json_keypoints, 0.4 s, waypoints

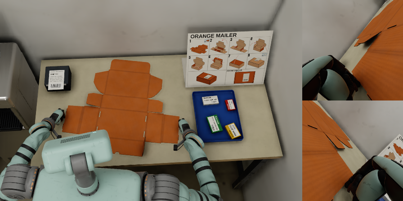R 461 -327 10, 33 8 -94, 91 24 34, 0, tips 17 37 68, 15 39 104, 5 37 63. L 470 255 9, 33 -10 -94, -90 26 -35, 0, tips 17 -37 67, 15 -40 104, 5 -37 63. Base. Camera -238 -185 1572, 47 1 -88, 6 -100 3
{"right": {"points": [421.8, -336.8, 122.6, 452.4, -329.2, 6.4, 470.5, -324.4, 13.2], "thumb": [17.4, 37.3, 67.7], "index": [14.6, 39.2, 104.3], "middle": [5.3, 36.7, 62.7]}, "left": {"points": [429.9, 266.6, 121.9, 460.9, 257.5, 5.9, 478.9, 252.2, 12.9], "thumb": [17.4, -37.2, 67.3], "index": [14.6, -39.6, 104.4], "middle": [5.0, -36.5, 62.6]}, "base": [0.0, 0.0, 0.000]}

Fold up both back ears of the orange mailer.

{"right": {"points": [422.5, -316.7, 133.0, 453.1, -308.8, 16.8, 471.2, -303.9, 23.6], "thumb": [18.1, 37.1, 68.6], "index": [14.4, 41.6, 104.7], "middle": [5.3, 36.6, 62.6]}, "left": {"points": [418.3, 270.2, 127.2, 449.3, 262.6, 11.1, 467.5, 257.8, 18.0], "thumb": [18.0, -36.6, 68.0], "index": [14.2, -40.7, 105.1], "middle": [5.2, -37.0, 62.2]}}
